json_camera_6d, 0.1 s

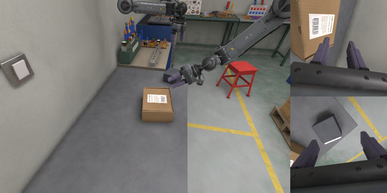R 234 -404 1136, 0 78 63, 72 -43 54, 94. L 149 -77 861, -84 42 35, -54 -67 -51, 40. Base. Camera 671, 0 -78 -62
{"right": {"position": [0.234, -0.404, 1.136], "rotation": [-0.693, -0.452, 0.561, 0.721, -0.432, 0.542], "gripper": 0.094}, "left": {"position": [0.149, -0.077, 0.861], "rotation": [-0.022, 0.617, -0.786, -0.543, -0.668, -0.509], "gripper": 0.040}, "base": [0.000, 0.000, 0.000]}

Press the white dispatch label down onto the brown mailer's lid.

{"done": true}
